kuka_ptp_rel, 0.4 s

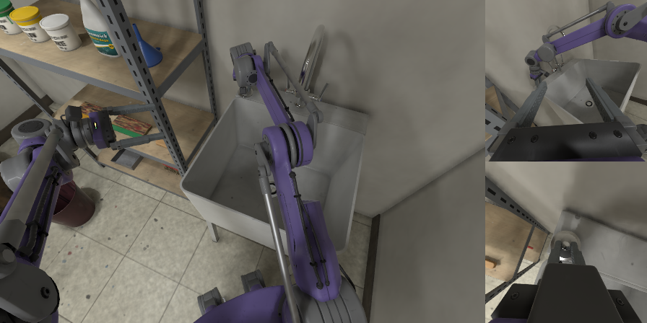R joints 9 56 89 -9 59 24, 749 -335 336, 37 -21 -91, -49 -87 0, 19. L joints 10 16 108 79 96 70, 474 33 562, 4 -98 -20, -98 0 -19, 80. Torso joints 287. Camera 23 -26 1000, 49 -20 -85, -38 -93 0

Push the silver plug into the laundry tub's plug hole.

R: PTP_REL {A1 -0.48, A2 -3.87, A3 1.30, A4 -0.99, A5 0.32, A6 2.27}
R: GRIP(0.0)
L: PTP_REL {A1 0.06, A2 -0.09, A3 0.02, A4 0.02, A5 0.06, A6 -0.04}
